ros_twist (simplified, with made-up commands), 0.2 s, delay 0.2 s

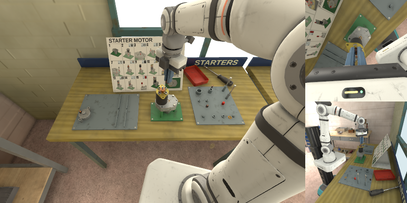R 422 201 218, 0 0 -100, -56 -83 0, 7. Camera -4 168 605, 60 14 -79, 23 -97 0

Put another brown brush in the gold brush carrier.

twist: {linear: {x: -0.002, y: 0.002, z: -0.025}, angular: {x: 0.00, y: 0.00, z: 0.00}}
gripper: {position: 0.000}
